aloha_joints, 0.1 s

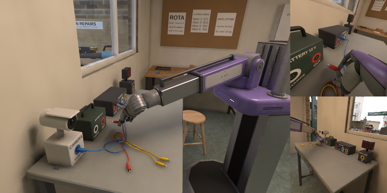R joints -19 79 188 -46 -81 138, 756 86 50, 45 -9 -89, -19 -98 0, 0, tips 17 37 105, 19 56 103, 7 33 71, -8 29 65, -17 31 57. Torso joints 674. Base. Camera 733 864 514, -13 -92 -37, -99 13 3
[-0.334, 1.375, 0.188, -0.795, -1.415, 2.408, 0.00, 0.017, 0.037, 0.105, 0.019, 0.056, 0.103, 0.007, 0.033, 0.071, -0.008, 0.029, 0.065, -0.017, 0.031, 0.057, 0.674, 0.000, 0.000, 0.000]

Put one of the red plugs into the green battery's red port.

[-0.314, 1.371, 0.210, -0.791, -1.439, 2.437, 0.00, 0.017, 0.040, 0.103, 0.020, 0.052, 0.102, 0.007, 0.033, 0.073, -0.008, 0.030, 0.065, -0.016, 0.031, 0.060, 0.674, 0.000, 0.000, 0.000]
